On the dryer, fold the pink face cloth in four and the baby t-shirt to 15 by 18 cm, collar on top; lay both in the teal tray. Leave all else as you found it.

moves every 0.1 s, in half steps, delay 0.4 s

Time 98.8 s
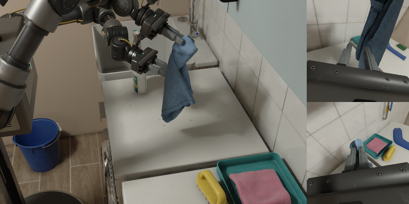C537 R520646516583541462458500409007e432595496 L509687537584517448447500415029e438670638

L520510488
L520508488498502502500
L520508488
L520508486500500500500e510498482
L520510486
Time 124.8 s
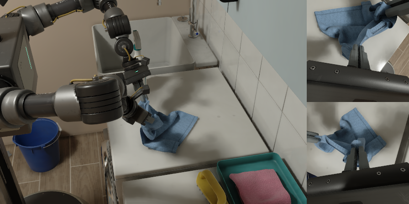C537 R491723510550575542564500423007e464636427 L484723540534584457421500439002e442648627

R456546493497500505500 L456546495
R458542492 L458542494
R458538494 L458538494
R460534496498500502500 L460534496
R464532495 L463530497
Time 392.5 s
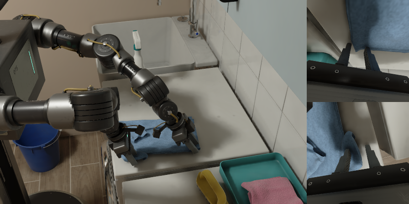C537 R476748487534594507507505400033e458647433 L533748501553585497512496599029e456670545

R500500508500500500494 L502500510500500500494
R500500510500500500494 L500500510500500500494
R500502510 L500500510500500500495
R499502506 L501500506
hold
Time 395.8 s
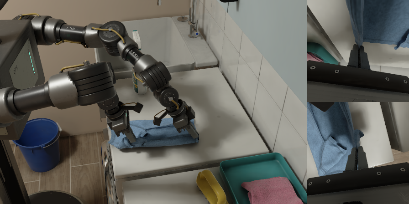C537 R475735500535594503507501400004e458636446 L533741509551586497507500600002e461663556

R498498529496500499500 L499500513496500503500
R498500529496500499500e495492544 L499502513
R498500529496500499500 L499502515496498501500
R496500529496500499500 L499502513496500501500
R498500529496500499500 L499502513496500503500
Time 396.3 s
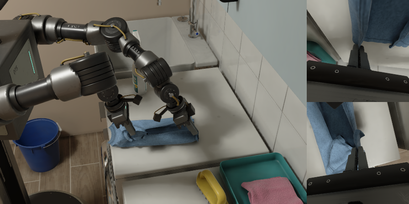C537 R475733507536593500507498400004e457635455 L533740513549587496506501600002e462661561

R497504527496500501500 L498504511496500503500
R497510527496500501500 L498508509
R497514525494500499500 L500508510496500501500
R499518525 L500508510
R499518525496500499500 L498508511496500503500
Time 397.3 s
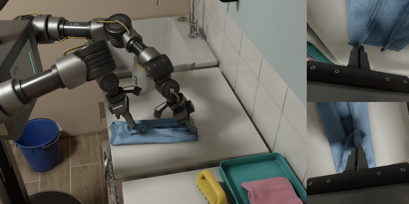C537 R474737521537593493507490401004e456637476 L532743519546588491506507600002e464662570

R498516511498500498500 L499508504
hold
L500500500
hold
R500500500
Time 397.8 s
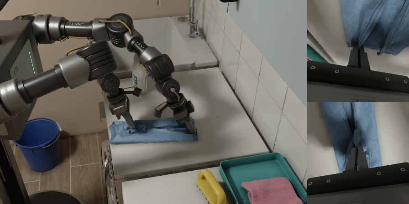C537 R474743526536593490506487401004e455642484 L532745521545588488506510599002e465664575

hold
R501500494
R501502487
R501502484 L500500498
R499502486500500500512 L501502496500500500514
R500498492 L499500496
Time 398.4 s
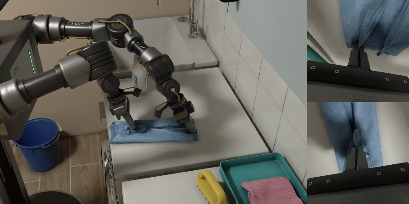C537 R474744526537592489506486401004e455643485 L532746521545589488506510599002e465664575

R500496498500500500523 L500496500500500500525
R499494504 L499492506
R498490509500500500508 L499488513500500500505
R499478513 L497478515
R499466513 L499468515500500500503
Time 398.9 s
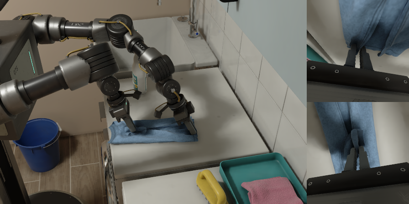C537 R474744523537592490506486401015e456643483 L532746520545589488506510599018e465664574

R499454506 L500456508
R498452500500498500504 L498450502
R496462491500492500500 L494456511498494502500
R495478485502486502500e500474469 L489464525497486505505
R491484477504480501500 L483466538496478509500
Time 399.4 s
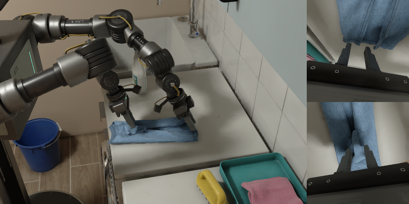C537 R474738525537592490506486401031e455640484 L532740524545588488506510599033e465661578

R490484473506476501505 L480460543496474509503
R488482470506474501500 L475458546496472509500
R486482470507474503503 L470460543496472509503
R487482474506474501500 L470464541496472511500
R489484478506474501500 L471468537496472511503e492470522
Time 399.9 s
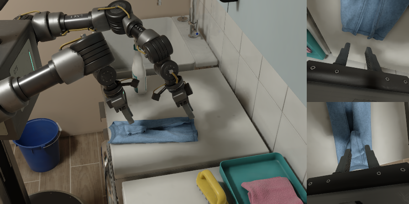C537 R472731522537593496518488402039e454632477 L529730529543590491494513599041e465654582

R489486478506472501500 L470470531496472509500e491464516
R489488478507472503505 L467474527496472509500e490462512
R488490482507474503500 L465480519494472511500e490466510
R489490484504474501500 L464484514494472511503e489466506
R489494488504474501500 L464490512494472509500e489470508
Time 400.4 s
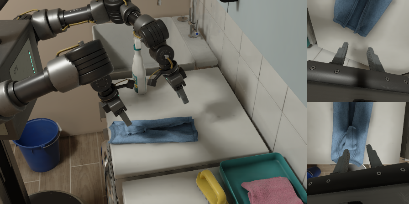C537 R469726515536593510540494409043e455629460 L522720540537593497468515594047e463647590

R492496491506472501503 L461490510493472507500e490470510
R492498491506472501500 L458490507491472508500e488470513
R493498493504474499500 L456492503491474508500e488470513
R491500494502474500500 L454492503491474508500e487472515
R491500496502472500500 L452492506491472508503e487474515
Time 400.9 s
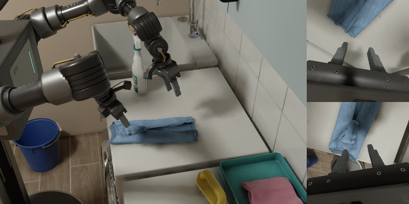C537 R466724511531592523561499421051e455630444 L513716545529596501445517582050e461638593

R491500496504472499500 L450494506491472508500e490482518
R493500495504472497503 L448494505491472508500e490482518
R493500495504474497500 L447496501491472508500e492486520
R491500496504474499500 L447496501491472508500e492492522
R491498498504472499500 L447496503491474508500e490488520
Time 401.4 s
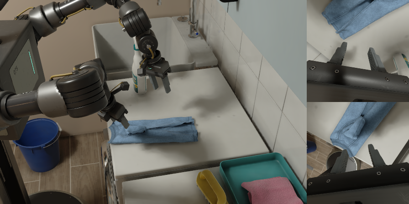C537 R464724509524591533579501439051e454634433 L501713546523597500425518564053e457630597

R494500499502472498500 L447498503491474508500e487482517
R494500499502472498500 L447500501489472508500e488486523
R494500499504474497500 L444502497490474510500
R496500501504474497500 L446508495489474508500
R496500501501474496500 L445516493489474508500
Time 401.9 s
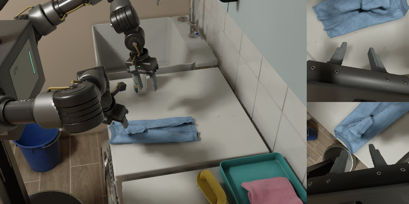C537 R462724508517590540592501460054e452638424 L488712547518598497411517542053e455627603

R496500503501474496500 L443522489488474509500
R495500505501472496500 L440528488488474509500
R495500505501472494500 L440532486488474509500
R497500505501474494500 L441534483489474508500
R499500504501480496500 L452530485491478508500
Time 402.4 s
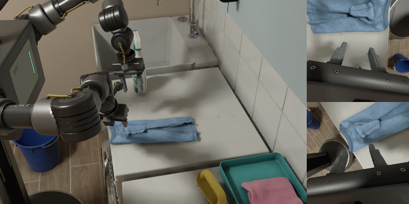C537 R461724508510589545599498483054e452641419 L473715545512599491402513518053e454627608

R497500505502484498500e500498502 L465522489493486506500
L480512494496492503500
hold
hold
hold
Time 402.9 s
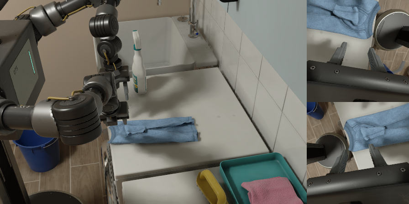C537 R460724510503588547600494505054e452642418 L459722542508598484400507495053e456634611

R494510501 L495510495
R489520504 L490520490498500500500
R483530506498500502500 L483530485498502502500e510516482
R479536506498500502497 L480538484498502502497
R481540506 L483542485500500502500
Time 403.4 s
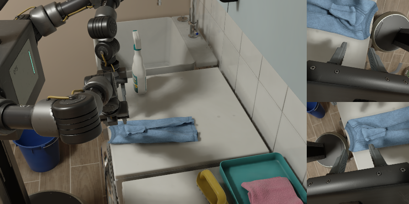C537 R460724510502588548600493507054e452642419 L458724541508598483400507493053e457635610

R484542503500500502500 L485542487500500502500
R488542502 L490542490500500502500
R494542501500500502500 L495544495498500502500
R498542500 L498544498
R500542500e506528507 L498544500
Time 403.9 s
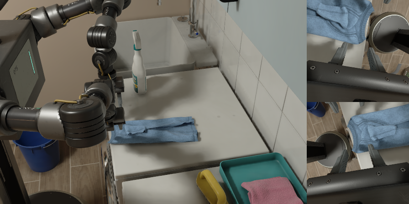C537 R455733512501588547600495507051e454647421 L453733538506598483400505493050e460640606

R498536500 L500536500
R500526500 L500526500
L500514500
R500504500
R498500500
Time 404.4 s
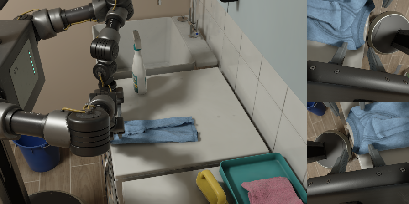C537 R454744512500588547600496507051e456656422 L452744537505598482400503493050e462650603

hold
hold
hold
R500504500 L500504500
R500510500 L500510500
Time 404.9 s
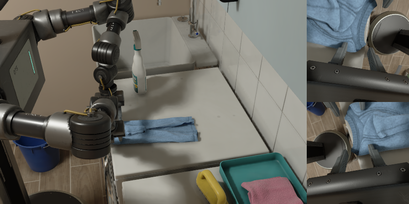C537 R454746512500588547600496507051e457659423 L452747537505598482400504493050e463654603

R500512502 L498514500
R500508502 L500510500
R500504502
R498502502 L500502498
hold
R500502500 L500504500
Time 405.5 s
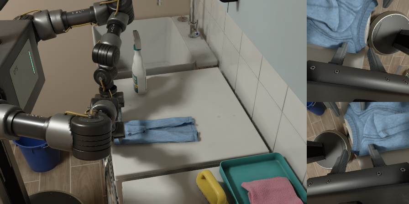C537 R454748512500588547600496507051e457660423 L452749537505598482400504493050e463655603

R502502500500500500493 L502504500500500500493
R504500501 L504502501
R508500500500500500489 L506500501500500500491
R510500500 L508502500
R508500500500500500490 L508502500500500502490
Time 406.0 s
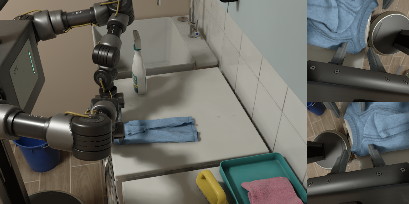C537 R454749512500588547600496507051e457661423 L453749537505598482400504493050e463656603

R509500502500500500490 L508502500500500502490
R509502502500500502495 L508502500500500500494
R509502502 L508502500500500500500
R508502500500500500492 L508502500500500500493
R508502500 L508502500
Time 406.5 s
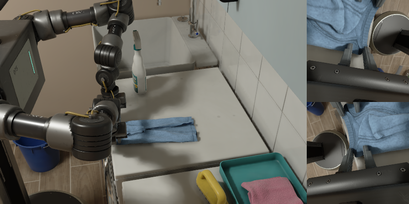C537 R456748512500588547600496507026e457661423 L454749537505598483400504493026e463656603

R509502502498500500494 L508504500500500500493
R509502502498500500494 L510504500500500500493
L508502500
R504504499
L502504500
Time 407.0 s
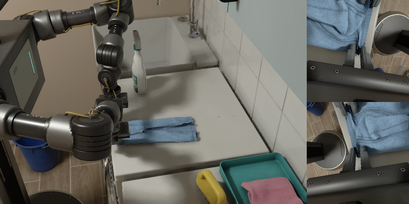C537 R458748513500588547600496507007e457661423 L456749537505598483400504493008e463656604

hold
hold
hold
R504492499 L502492502
R506480499500502500500 L504480501
R508466500502502498500 L506466501
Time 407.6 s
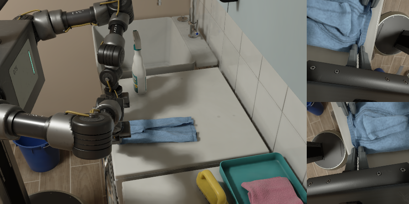C537 R459749513500588547600496508005e457661424 L458749537505598483400504493006e463656604

R510456500 L509458502
R513454501500500498495 L513456501502500498500
R515456501500500498500 L515456501
R519458502500500498500 L518456500500500498500
R525458501502500498500 L523458501500500498500
R527458503502500498500 L527458503
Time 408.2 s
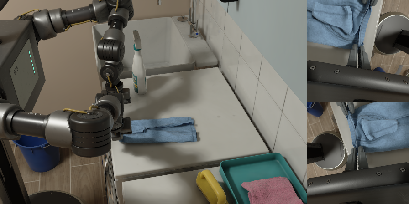C537 R461743513501588547600495507005e456656423 L459743537505598483400504493005e462651605

R527460503 L527460503502500498500
R529462502499500496500 L531460502e490466502
R533466501 L531466502499500496500
R533470503 L533470503499500496500
R535474503502500498500e496476509 L535474503
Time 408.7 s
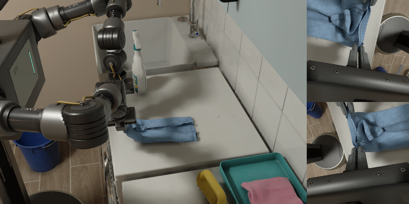C537 R466731513503588548600493507004e455649422 L464732537507598483400506493005e460643607

R537476503501500496500e497482507 L539476502501500496500
R541478502e500486508 L542478504
R544480503499500496500 L544480503501500496500
R546482505499500496500 L546480505499500496500
R546484505501500496500 L546484505499500496500
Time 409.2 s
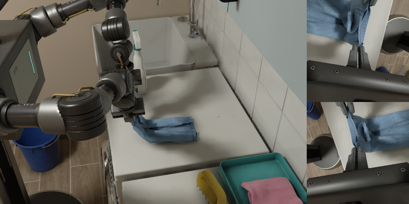C537 R475723514504588548599491507004e454643424 L473723538509598483401508493005e458637608

R546486505501500496500 L548488504501500496500
R546492503501500494500 L546494503501500496500
R545498501 L546496503501500496500
R546504503499500496500 L546502503501500496500
R546508505499500496500 L546508505499500496500
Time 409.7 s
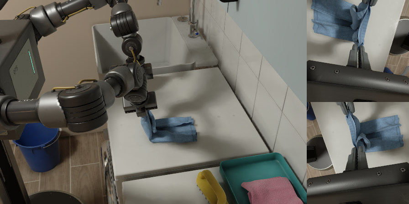C537 R486718514507588548599488507004e454640427 L484718539512598483401511493005e458635607

R548512504 L548514504499500494500
R546516503501502496500 L546516505e505508485
R546518503501500494500 L546518503501500496500
R545518501501500494500 L543518501501500496500
R542520504 L541520502501498496500
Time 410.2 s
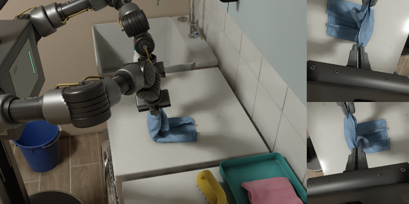C537 R498717515510587548599485507004e456641432 L496718540515597484401514494005e459636604

R540522504499502496500 L540522504499498496500
R538524504499500496500 L538524504499500496500
R535526501501500496500 L536528505
R533530501 L533530501501500496500
R533532501501500496500 L531534502
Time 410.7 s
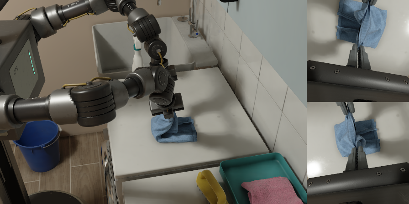C537 R510722516513587548598482507004e459645438 L508722540519597484402518493005e460639600

R531536502 L531536502501500496500
R529536502499500496500 L529536502499500496500
R523532501 L523530501
R517522503 L517524503
R508512500 L508512500
